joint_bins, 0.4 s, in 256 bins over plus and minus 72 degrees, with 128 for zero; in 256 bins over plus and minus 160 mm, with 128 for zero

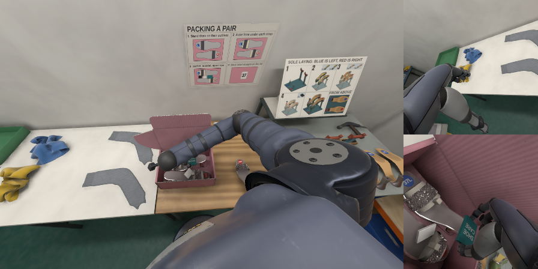R joints 54 29 -94 110 28 -115 100, 403 -171 140, -26 -35 -90, 87 -48 -6, 36, tips 16 11 124, 15 79 125, 7 45 63, -10 42 57, -22 42 51. L joints -10 75 45 122 80 -93 21, 404 440 481, 0 0 -100, -100 0 0, 96, tips 15 12 123, 21 -106 124, 4 -106 125, -13 -107 122, -28 -104 102. Torso joints 861. Base. Head -34 53. Camera 112 -41 764, 50 -34 -80, -56 -83 0

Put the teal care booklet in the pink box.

124 119 120 108 125 137 132 57 128 128 128 128 128 128 128 128 128 128 128 128 128 128 128 128 128 128 128 128 128 128 255 128 128 128 128 128 128 128 128 128 128 128 128 128 128 128 127 128 128 128 128 128
